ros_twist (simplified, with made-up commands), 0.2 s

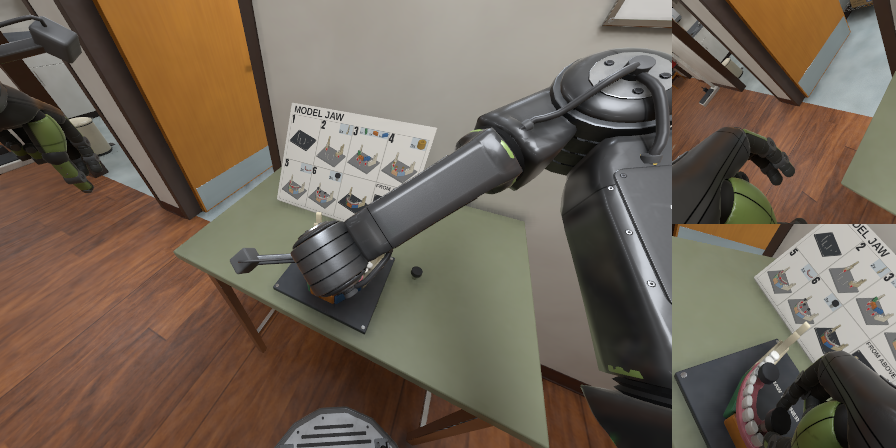R 372 11 964, 5 -1 -100, 100 0 5, 10, tips 15 29 124, 16 64 125, 6 45 63, -10 43 56, -22 41 51. L 434 371 1156, 1 1 -100, -86 -50 -2, 40, tips 15 -19 125, 24 -74 126, 6 -74 125, -10 -40 66, -22 -39 59. Base. Head -3 44. Camera 104 -1 1354, 72 -3 -70, -5 -100 0

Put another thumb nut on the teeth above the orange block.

right_twist: {linear: {x: 0.001, y: 0.003, z: -0.017}, angular: {x: 0.00, y: 0.00, z: 0.00}}
right_gripper: {position: 0.000}
right_thumb: {thumb_x: 0.000, thumb_y: 0.000, thumb_z: 0.000}
right_index: {index_x: 0.000, index_y: 0.000, index_z: 0.000}
right_middle: {middle_x: 0.000, middle_y: 0.000, middle_z: 0.000}
right_ring: {ring_x: 0.000, ring_y: 0.000, ring_z: 0.000}
right_little: {little_x: 0.000, little_y: 0.000, little_z: 0.000}
left_twist: {linear: {x: 0.000, y: 0.000, z: 0.000}, angular: {x: 0.00, y: 0.00, z: 0.00}}
left_gripper: {position: 0.040}
left_thumb: {thumb_x: 0.000, thumb_y: 0.000, thumb_z: 0.000}
left_index: {index_x: 0.000, index_y: 0.000, index_z: 0.000}
left_middle: {middle_x: 0.000, middle_y: 0.000, middle_z: 0.000}
left_ring: {ring_x: 0.000, ring_y: 0.000, ring_z: 0.000}
left_little: {little_x: 0.000, little_y: 0.000, little_z: 0.000}
cmd_vel: {linear: {x: 0.000, y: 0.000}, angular: {z: 0.00}}
head: {pan: 0.00, tilt: 0.00}
